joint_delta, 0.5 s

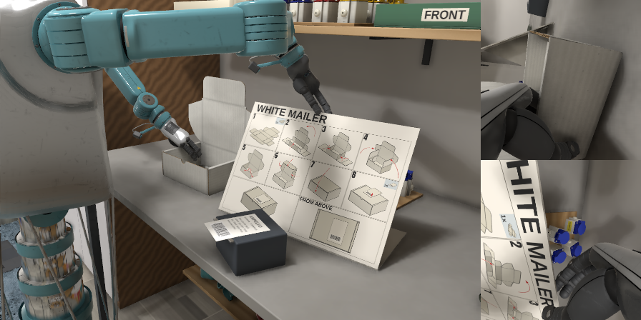R joints 102 40 -96 87 57 -95 9, 565 -348 1066, -19 -76 -62, 86 18 -48, 21, tips 16 30 124, 21 65 125, 4 67 125. L joints 92 38 -133 102 -27 -15 66, 502 121 840, 59 -2 -81, -2 100 -4, 13, tips 18 -34 124, 20 -62 125, 5 -62 124. Torso joints 335. Base. Camera -176 -942 1269, 60 72 -33, 77 -64 2

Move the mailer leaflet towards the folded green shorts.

R488528495516488517498504t499497501i500502501m500500501 L667533426672727418427522t498512500i501490500m500490501 B500500500
